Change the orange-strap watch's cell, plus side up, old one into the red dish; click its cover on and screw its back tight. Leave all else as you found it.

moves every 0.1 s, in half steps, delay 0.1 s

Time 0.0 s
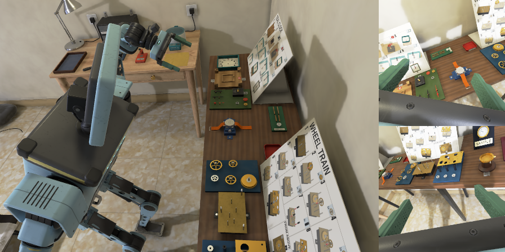C545 R432669287582546534527521406110e346709273 L478639484586544474455541421110e383655544

hold
B501502500
B502506502
B504511503
B507517505
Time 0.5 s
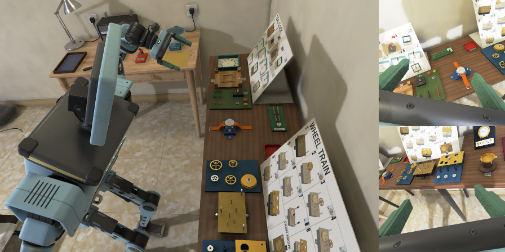C545 R433669289582546534528521406110e347709274 L479639486586544474456541420110e383655545

B509522506
B511526508
B512530508
B513533509
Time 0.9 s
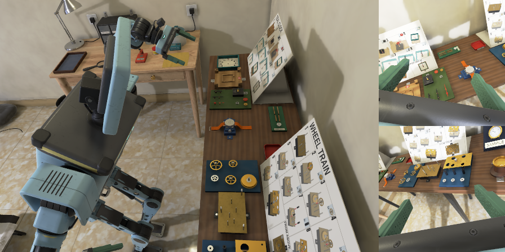C545 R442669299581546536530521407110e355709282 L484639497587544476457541420110e387655553

B514534510
B515535511
B515536510
B514535510
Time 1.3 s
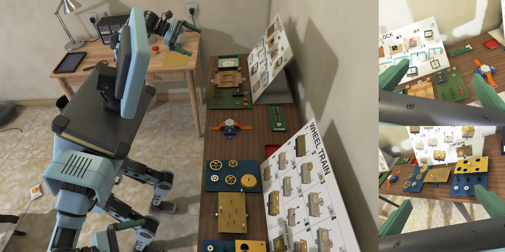C545 R456669314580546539533521408110e368709294 L491639513587544479460541418110e392655566

B513533509
B512531509
B511528508
B510523507
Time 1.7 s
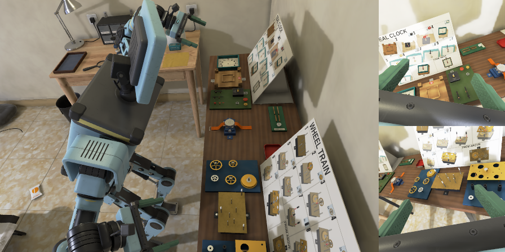C545 R467669329579546541535520409110e381709307 L497639529588544481462541417110e397655580

B508518505
B505513504
B503508502
hold
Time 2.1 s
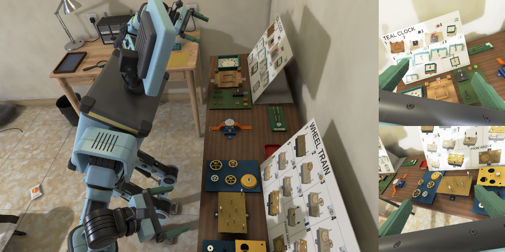C545 R473669337578547542536520409110e388709315 L500639538588544482463541417110e399655588

hold
hold
hold
hold
